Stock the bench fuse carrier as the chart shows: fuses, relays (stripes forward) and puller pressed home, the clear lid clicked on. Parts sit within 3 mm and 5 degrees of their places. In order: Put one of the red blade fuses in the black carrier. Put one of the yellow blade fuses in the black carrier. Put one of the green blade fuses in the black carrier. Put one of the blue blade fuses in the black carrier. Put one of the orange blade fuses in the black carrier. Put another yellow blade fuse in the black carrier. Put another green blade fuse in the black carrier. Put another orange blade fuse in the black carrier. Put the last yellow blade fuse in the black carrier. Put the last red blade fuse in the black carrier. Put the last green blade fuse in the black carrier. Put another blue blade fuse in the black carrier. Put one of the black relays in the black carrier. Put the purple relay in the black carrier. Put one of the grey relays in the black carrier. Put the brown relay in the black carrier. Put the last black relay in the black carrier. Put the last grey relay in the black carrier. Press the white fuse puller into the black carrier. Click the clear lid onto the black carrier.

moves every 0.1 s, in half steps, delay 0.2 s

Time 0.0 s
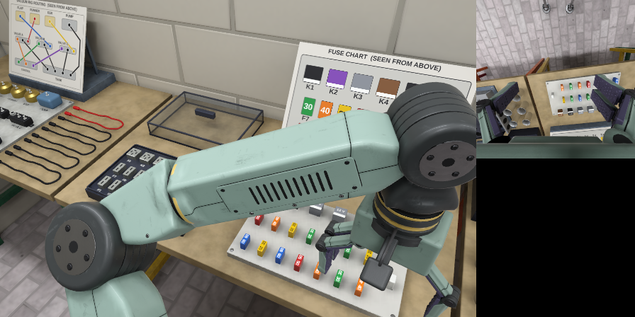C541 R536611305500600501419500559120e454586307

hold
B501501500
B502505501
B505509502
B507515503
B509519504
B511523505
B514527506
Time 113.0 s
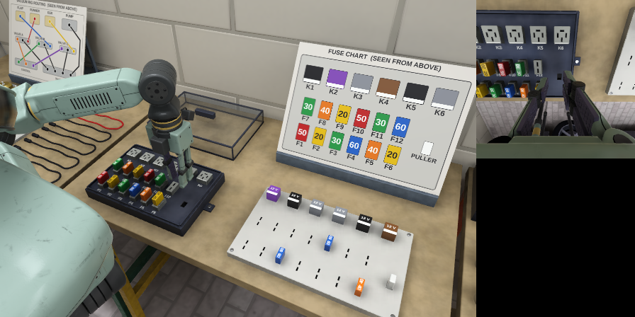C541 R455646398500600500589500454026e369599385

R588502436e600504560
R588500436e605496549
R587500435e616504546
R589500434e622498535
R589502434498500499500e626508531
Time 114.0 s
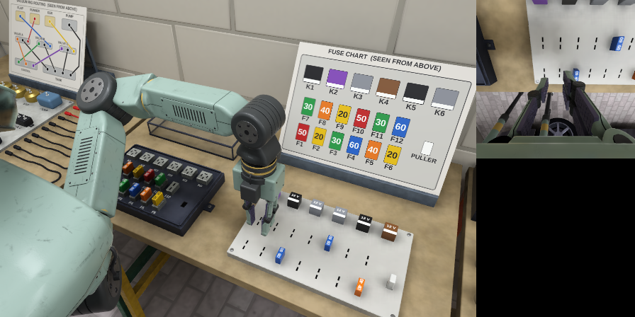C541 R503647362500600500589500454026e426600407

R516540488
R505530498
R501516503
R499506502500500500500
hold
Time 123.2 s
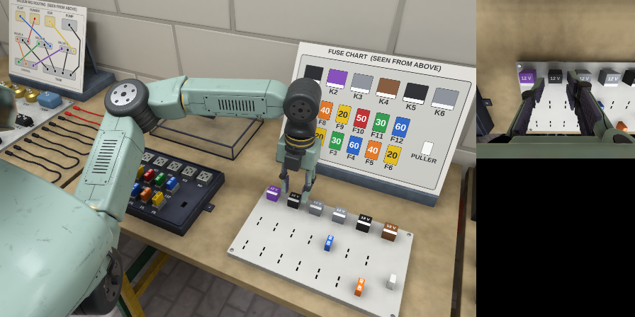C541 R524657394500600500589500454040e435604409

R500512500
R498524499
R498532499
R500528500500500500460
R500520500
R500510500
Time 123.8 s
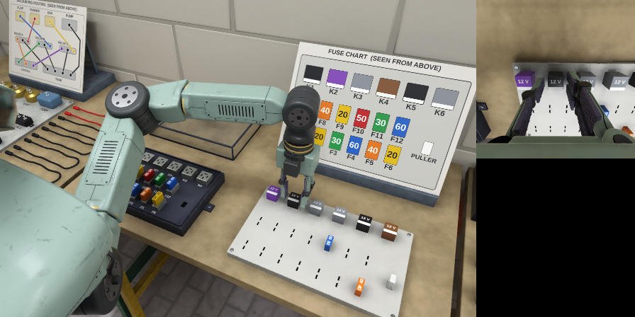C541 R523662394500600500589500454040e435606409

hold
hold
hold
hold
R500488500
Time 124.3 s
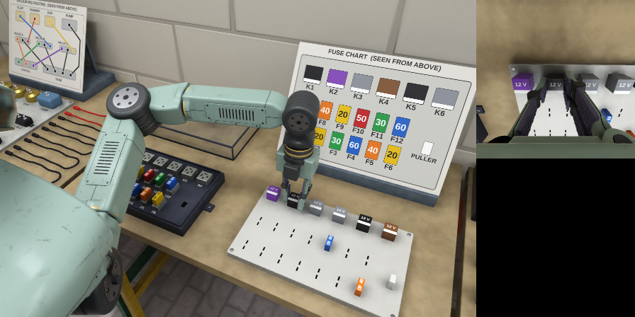C541 R524664394500600500589500454027e435607410

R500470500
R494442503
R482420508
R454420518
R428434529
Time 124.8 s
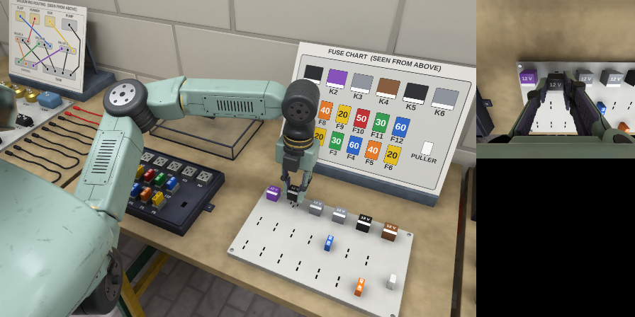C541 R523657394500600500589500454027e434604409

R406458541e411498498
R397480545
R393494547
R391498546
R390502545
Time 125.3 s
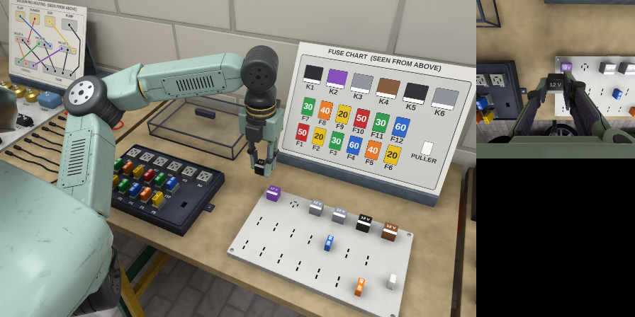C541 R501643404501600501589500454027e416601407

R392502545
R394502546
R390502548
R391500546e415500455
R391500546e421494449
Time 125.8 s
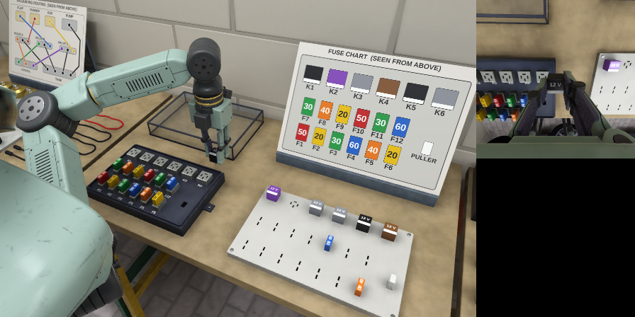C541 R473643416500600500589500454027e390605402

R394500546
R396502547500500500500e436504450
R394500546e443490445
R390498545e448496449
R395502544
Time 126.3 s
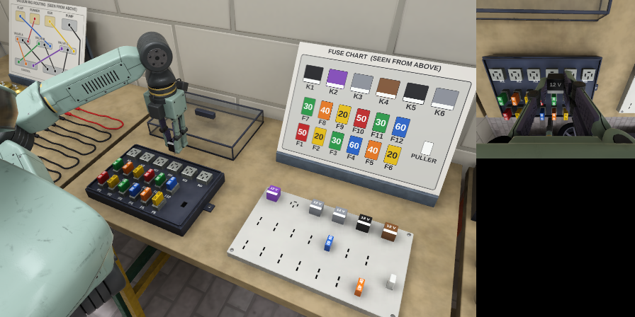C541 R448643427500600500589500454027e369607390

R397510545e463502460
R405518542e470492459
R421524533e476500469
R447534524
R471538512
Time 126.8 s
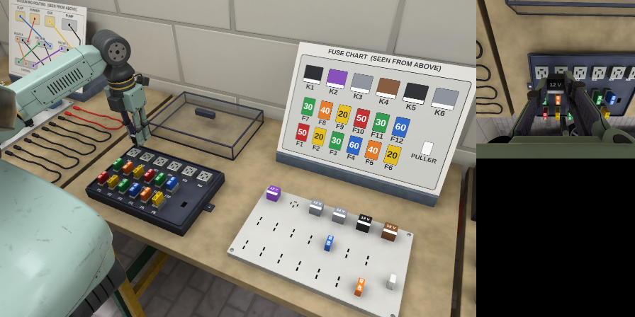C541 R419645440500600500589500454027e358607379

R491528504
R499514502
R500506500
hold
hold
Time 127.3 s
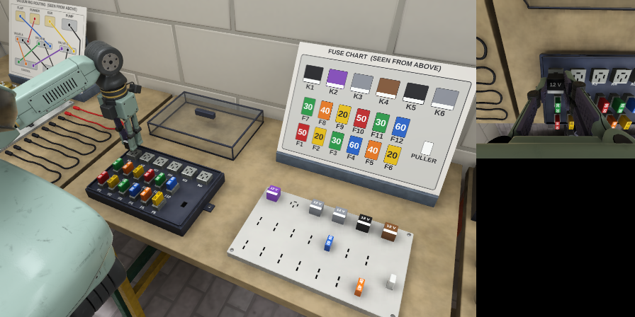C541 R413652442500600500589500454027e355610376

hold
R502502501
R502506501
R503512499
R501514498
R500518500
R502524501
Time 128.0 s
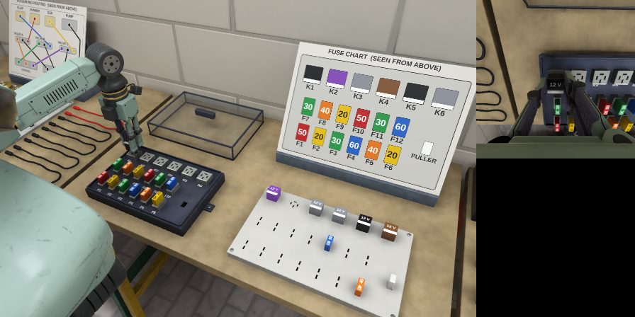C541 R413653442500600500589500454027e354611376

R502526501
R500528500
R500526500
R502520501
R502512501
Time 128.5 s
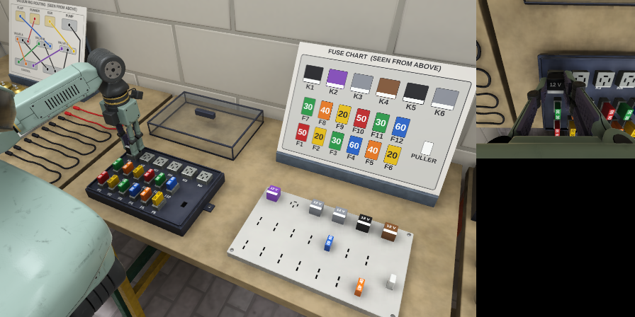C541 R413657442500600501589501454027e354612376

R502502501
R502500501
hold
hold
R502500501500500500510
R502500501500500500508
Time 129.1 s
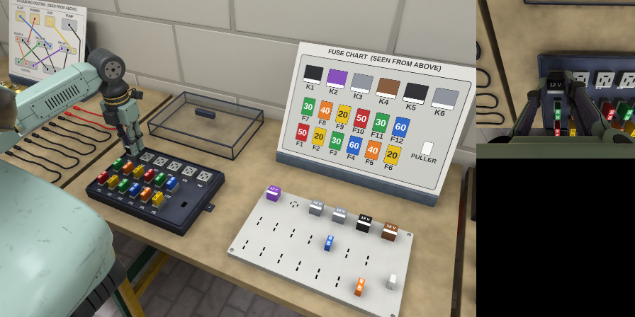C541 R413657442499600500589501454027e354612376

hold
hold
hold
hold
R498488499
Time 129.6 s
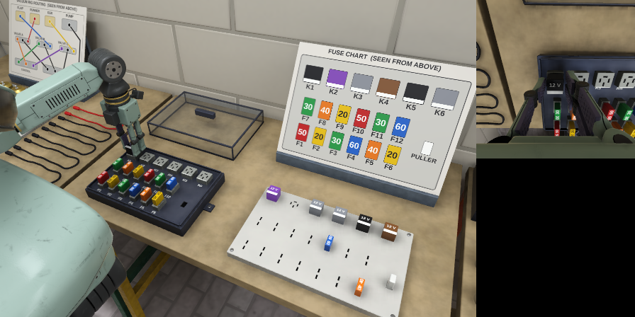C541 R413657442499600500589501454035e354612376

R501474498
R511458497
R526452489500500500505
R556460476
R584476465
R600490461
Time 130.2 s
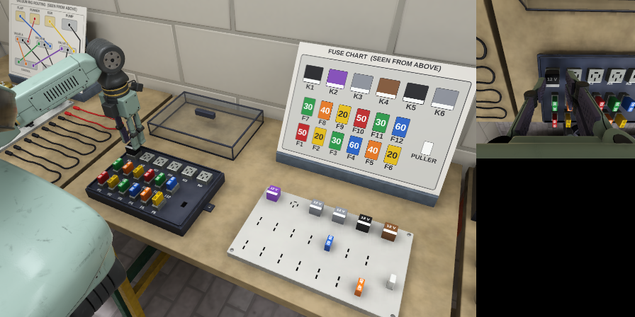C541 R416649441500600500589500454036e356608377

R604496458
R603498455
R605500456
R602500457
R604500458
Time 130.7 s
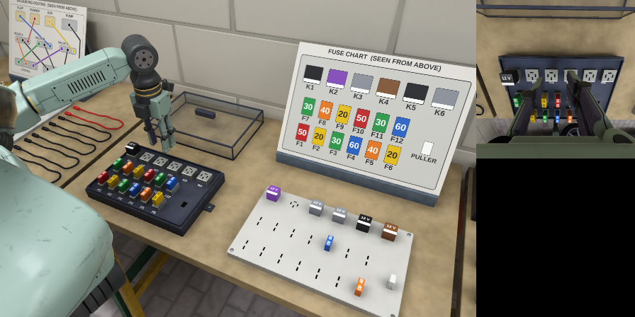C541 R441646431499600501589501454040e365602384

R605500456e564502550
R605500456e570516556
R605502456e576508549
R605500456
R602500457e587498537
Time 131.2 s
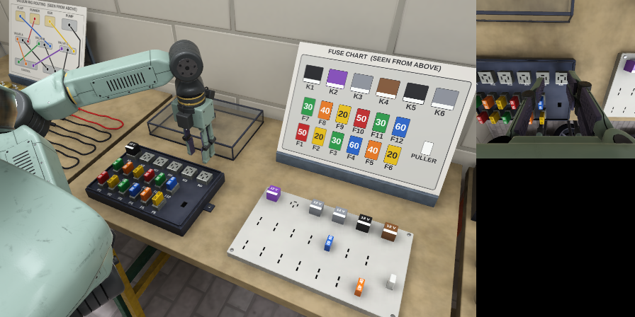C541 R468646419499600500589501454040e382600396

R604500458e594514541
R604506458e598512534
R604512458
R588524463
R570534471
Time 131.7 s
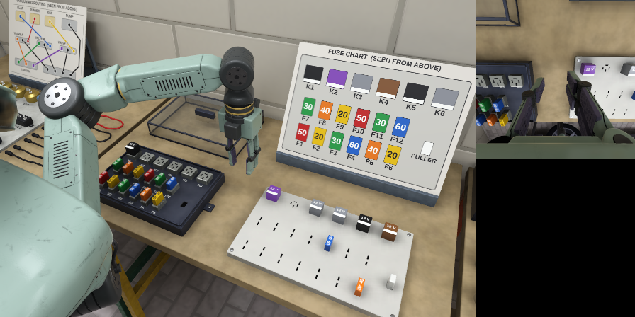C541 R495646407499600500589501454040e406600405

R545540483
R524540490
R508528498
R500516500
hold
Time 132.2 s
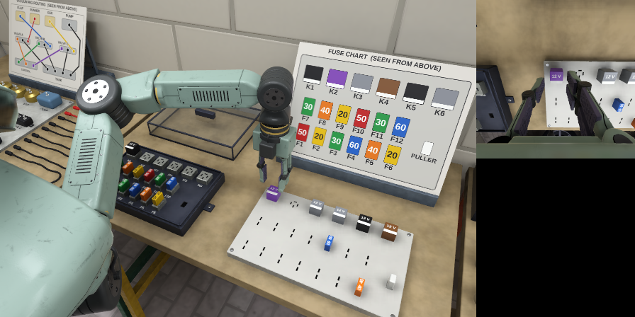C541 R511654400499600500589501454040e422601408

hold
R500500500
hold
hold
R500514500
R500526500
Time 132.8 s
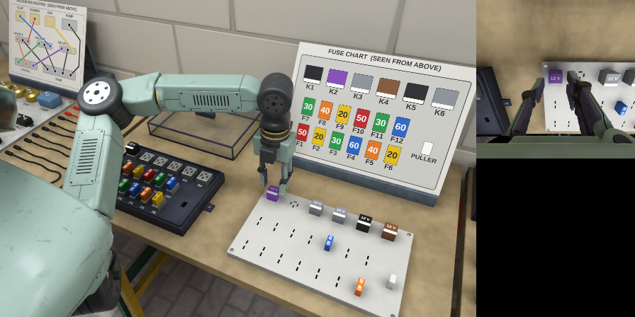C541 R511657400500600500589500454040e422602408

R498532499
R498530499500500500460
R500520500
R500510500
R500504500
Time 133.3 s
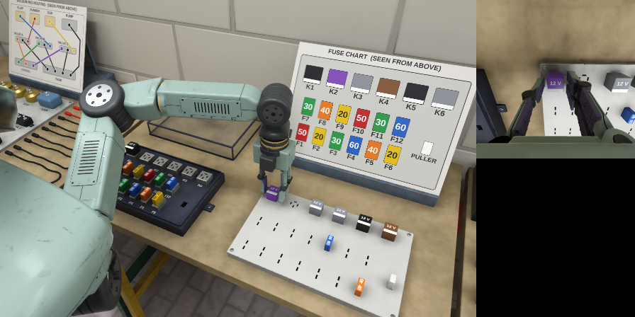C541 R511662400500600500589500454040e421604409

hold
hold
hold
hold
R500488500
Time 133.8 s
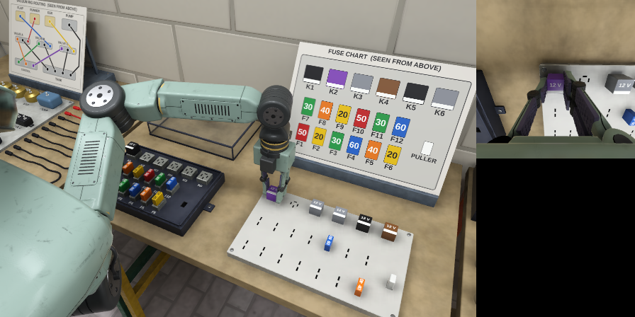C541 R511664400500600500589500454027e421605409

R499470502
R494442503
R483422507
R455422517
R428432529
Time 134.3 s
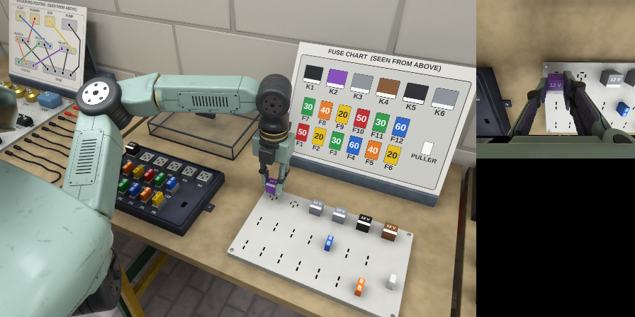C541 R510655401500600500589500454027e421602408

R407456539
R398478543e408512485
R393494543
R392498545
R391500544499500502500
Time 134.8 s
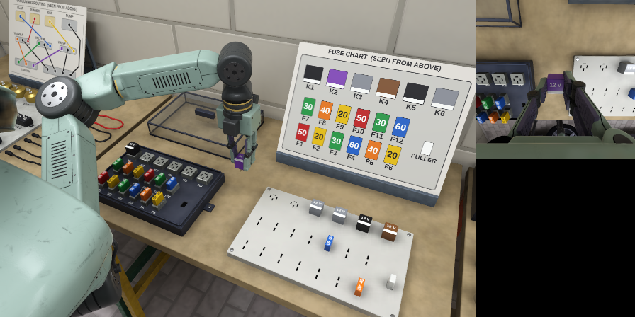C541 R489643409501600501589500454027e403599404

R392502545
R392502545
R392500545
R394500541e431508454
R391502544e433494444
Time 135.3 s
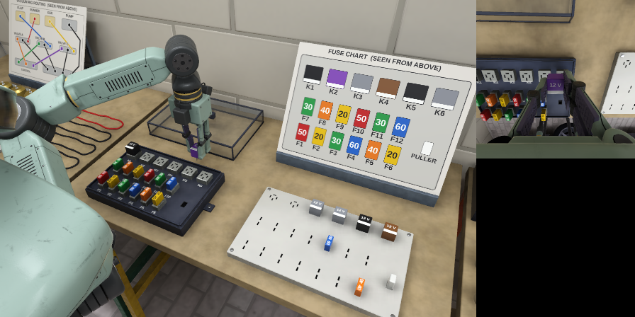C541 R461643421501600500589499454027e379605397

R393504543
R395506544
R407518539e458516464
R422528531e466498462
R448534520e477498472
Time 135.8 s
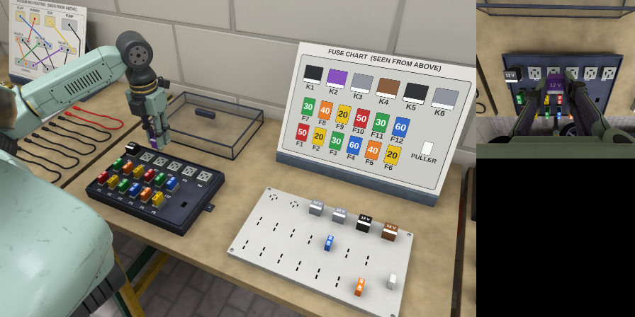C541 R436643432500600500589500454027e363607385

R471536512e484504483
R490528506e491512495
R497516501e496510500
R503506499e498502499
hold
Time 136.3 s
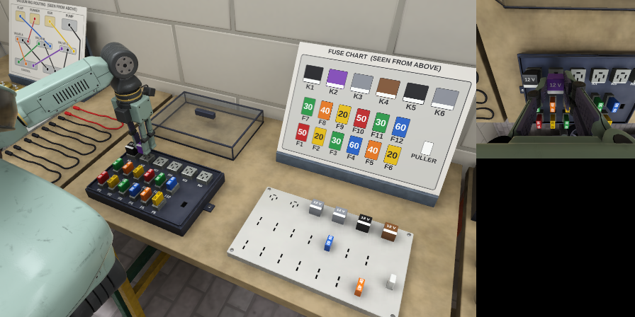C541 R424652437500600500589500454027e357609379

R500500500
hold
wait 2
R500504500
R500508500
R500512500
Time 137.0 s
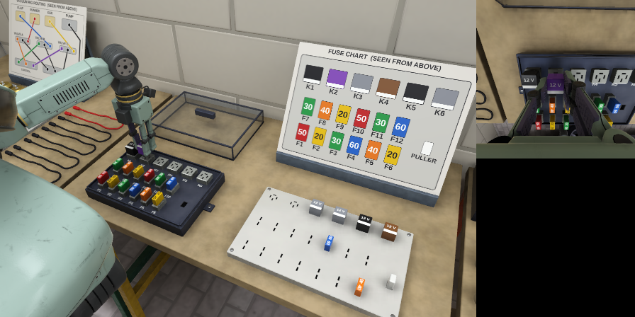C541 R424652437500600500589500454027e357609379

R500514500
R500518500
R500522500
R500526500
R500528500
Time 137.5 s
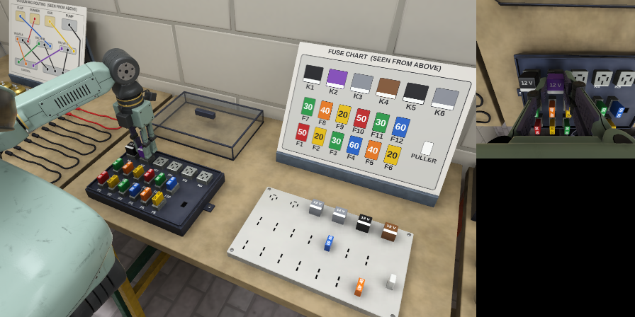C541 R424655437500600500589500454027e357610379

R500524500
hold
R500512500
R500504500
R500502500
hold
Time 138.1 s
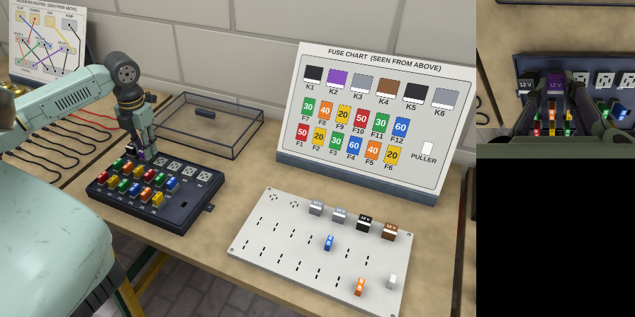C541 R424657437500600500589500454027e356611379

hold
R500502500500500500510
R500502500500500500508
hold
hold
hold
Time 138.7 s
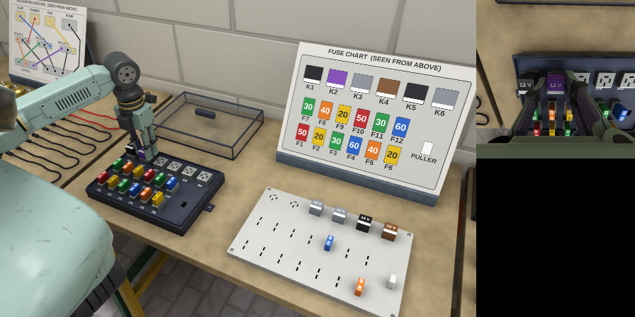C541 R424657437500600500589500454032e356611379

hold
R500486500
R503472499
R514456496
R529452488500500500505
R561460476
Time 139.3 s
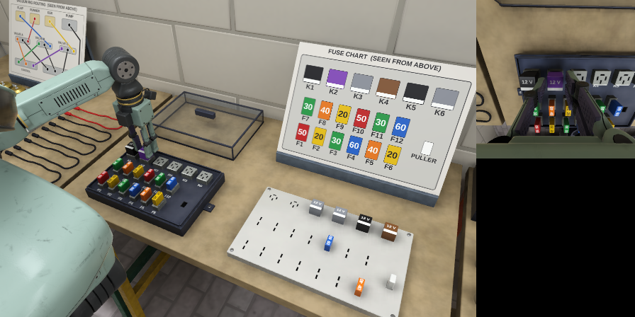C541 R424653437500600500589500454035e357610379

R588476463
R605490456
R606496454
R606498454
R609500454498500499500
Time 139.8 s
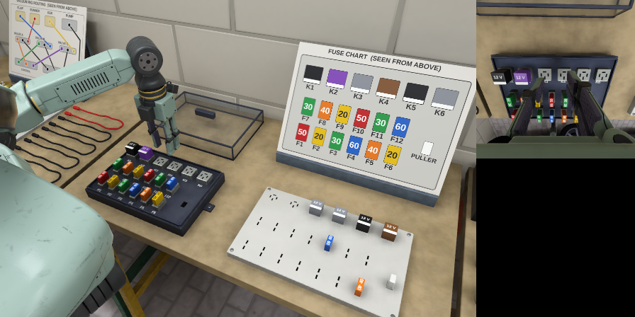C541 R441646429500600501589501454040e365602384

R608500455e569500553
R606500454e574516557
R604502453e577506548
R606500454e586492539
R608500455e595508544
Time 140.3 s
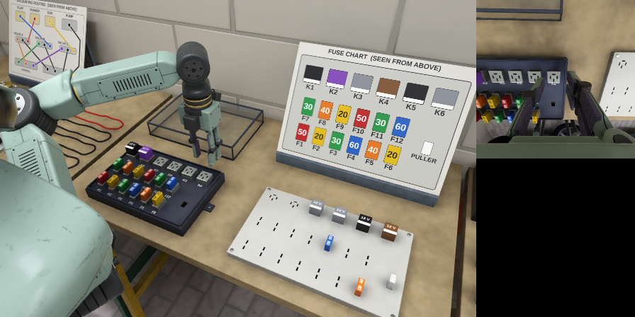C541 R472646416499600500589500454040e383600396

R608500455e599512539
R606502454e601500527
R607500453
R606500454
R608500455e611506509
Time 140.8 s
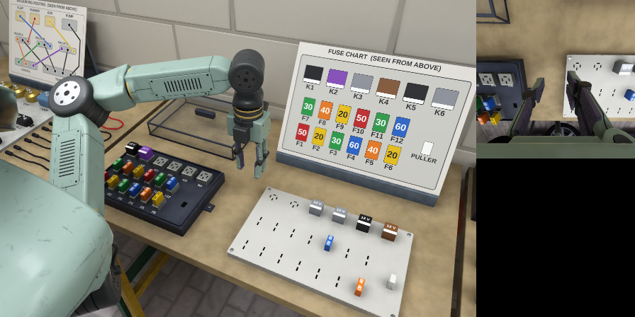C541 R500646404499600500589500454040e408600406

R607504457e611524509
R602512457e606522500
R591524460e592514493
R577534466
R546540482
